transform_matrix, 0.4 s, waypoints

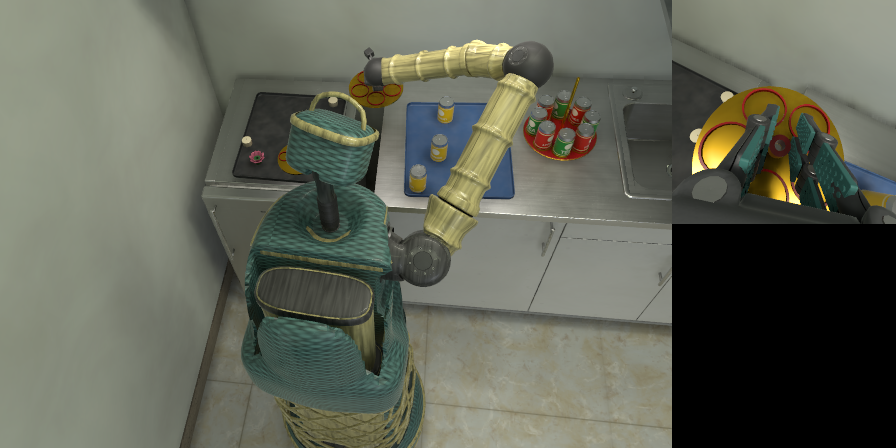R 793 27 181, 66 17 -73, 25 -97 0, 23. Base. Camera -691 -262 1602, 52 18 -83, 21 -98 -8
matrix: 0.706 0.253 0.662 0.793 0.186 -0.967 0.172 0.027 0.684 0.002 -0.730 0.181; gripper: 0.023
base: 0.000 0.000 0.000

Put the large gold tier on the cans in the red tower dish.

matrix: 0.728 0.058 0.683 0.793 0.044 -0.998 0.038 -0.117 0.684 0.002 -0.730 0.228; gripper: 0.000
